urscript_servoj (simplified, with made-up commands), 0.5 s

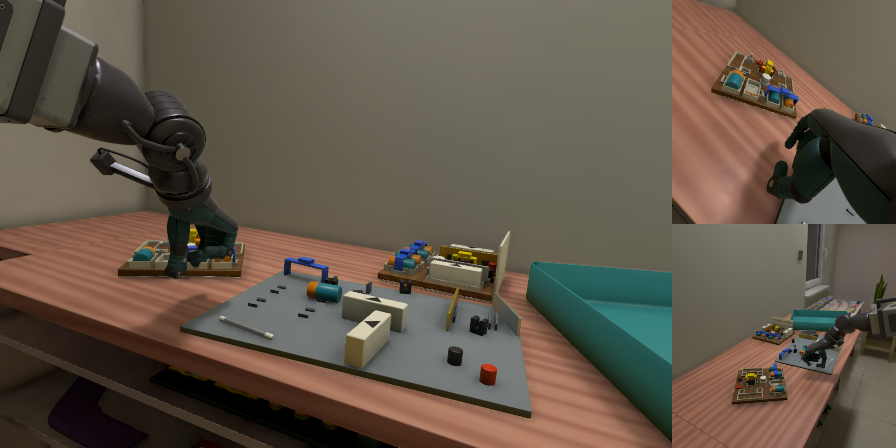R joints 32 72 13 29 -43 -37, 564 -221 51, 2 13 -99, 99 -15 0, 7, tips 18 30 104, 18 67 105, 6 36 86, -9 31 78, -19 32 70. Torso joints 703. Base. Camera -6 -466 244, 98 7 -18, 8 -99 6
servoj([0.5510, 1.2507, 0.013, 0.5104, -0.7426, -0.6498])
rq_move(237)
set_thumb([0.018, 0.030, 0.104])
set_index([0.018, 0.067, 0.105])
set_middle([0.006, 0.036, 0.086])
set_ring([-0.009, 0.031, 0.078])
set_little([-0.019, 0.032, 0.070])
set_torso([0.703])
set_base([0.000, 0.000, 0.0000])

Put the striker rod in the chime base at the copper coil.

servoj([0.6984, 1.2188, 0.005, 0.5531, -0.7243, -0.6252])
rq_move(255)
set_thumb([0.018, 0.033, 0.102])
set_index([0.018, 0.059, 0.102])
set_middle([0.006, 0.035, 0.086])
set_ring([-0.009, 0.031, 0.076])
set_little([-0.018, 0.033, 0.070])
